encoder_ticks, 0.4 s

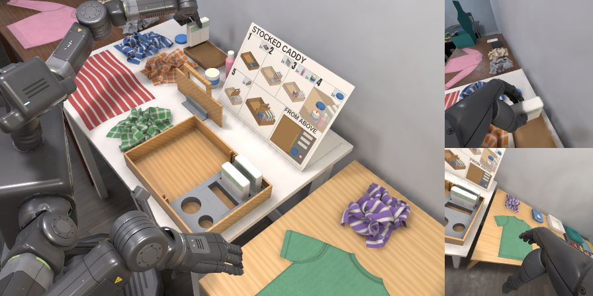R joints 48 119 -8 119 113 -71 23, 359 -401 1077, 0 0 -100, 100 0 0, 96, tips 15 -12 123, 21 106 124, 4 106 125, -13 107 122, -28 104 102. L joints 127 50 -119 58 66 -86 126, 633 587 987, 46 12 -88, 35 -94 5, 24, tips 15 -27 124, 23 -65 126, 6 -66 125, -10 -42 56, -22 -42 51. Torso joints 176. Base. Camera 281 -717 1805, 22 62 -76, 94 -33 1
2589,3396,1962,3400,3332,1238,2309,96,15,-12,123,21,106,124,4,106,125,-13,107,122,-28,104,102,3490,2618,696,2710,2798,1074,3479,24,15,-27,124,23,-65,126,6,-66,125,-10,-42,56,-22,-42,51,176,0,0,2048

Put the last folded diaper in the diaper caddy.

2589,3396,1962,3400,3332,1238,2309,96,15,-12,123,21,106,124,4,106,125,-13,107,122,-28,104,102,3605,2635,679,2783,2808,999,3447,9,16,-38,121,23,-60,124,6,-60,123,-10,-44,56,-21,-42,51,176,0,0,2048
